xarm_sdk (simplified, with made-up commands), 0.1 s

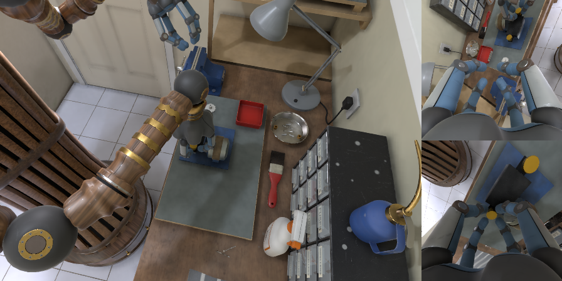R 476 341 136, 0 0 -100, 98 17 0, 31, tips 0 -25 179, 25 0 178, 0 26 179, -25 0 179. L 293 576 306, 71 -12 -69, -19 -98 -2, 39, tips 0 30 179, 29 0 179, 0 -29 179, -29 0 179. Camera 722 25 876, -24 43 -87, 83 55 4
right.set_servo_cartesian([476.4, 340.9, 135.9, -179.9, 0.2, 99.9])
right.set_gripper_position(136)
right.move_thumb(0.0, -25.1, 178.7)
right.move_index(25.1, 0.2, 178.4)
right.move_middle(0.2, 25.8, 179.1)
right.move_ring(-25.2, 0.0, 179.2)
left.set_servo_cartesian([292.6, 575.6, 306.2, -178.0, -46.3, -12.3])
left.set_gripper_position(170)
left.move_thumb(0.0, 29.5, 179.0)
left.move_index(29.2, 0.0, 179.0)
left.move_middle(0.0, -29.1, 179.0)
left.move_ring(-29.4, 0.0, 178.7)

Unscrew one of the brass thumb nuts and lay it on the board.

right.set_servo_cartesian([477.0, 340.4, 136.4, -180.1, -0.1, 75.7])
right.set_gripper_position(134)
right.move_index(25.2, 0.1, 178.4)
right.move_middle(0.2, 25.7, 179.1)
right.move_ring(-25.1, -0.1, 179.2)
left.set_servo_cartesian([292.6, 575.8, 306.2, -178.0, -46.3, -12.3])
left.set_gripper_position(172)
left.move_index(29.5, 0.0, 179.1)
left.move_middle(0.0, -29.5, 179.1)
left.move_ring(-29.8, 0.0, 178.8)
